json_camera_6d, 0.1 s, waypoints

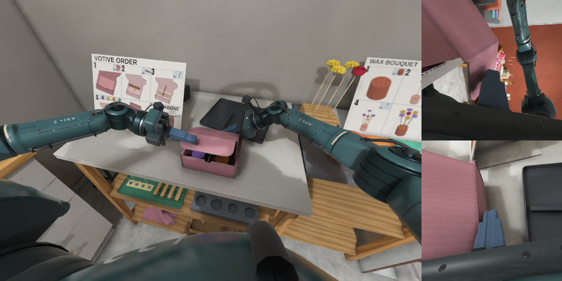R 57 -33 640, -79 28 55, 24 -68 69, 0. L -52 -4 451, 95 30 4, 18 -44 -88, 0. Base. Head 16 44. Camera 477, 0 -72 -70
{"right": {"position": [0.057, -0.033, 0.640], "rotation": [-0.564, -0.681, -0.467, 0.244, -0.678, 0.693], "gripper": 0.000}, "left": {"position": [-0.052, -0.004, 0.451], "rotation": [0.251, -0.846, 0.470, 0.175, -0.438, -0.882], "gripper": 0.000}, "base": [0.000, 0.000, 0.000], "head": [0.272, 0.772]}

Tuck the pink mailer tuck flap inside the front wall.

{"right": {"position": [0.057, -0.034, 0.640], "rotation": [-0.564, -0.681, -0.467, 0.245, -0.678, 0.693], "gripper": 0.000}, "left": {"position": [-0.042, -0.001, 0.448], "rotation": [0.250, -0.847, 0.469, 0.174, -0.437, -0.882], "gripper": 0.000}, "base": [0.000, 0.000, 0.000], "head": [0.270, 0.773]}
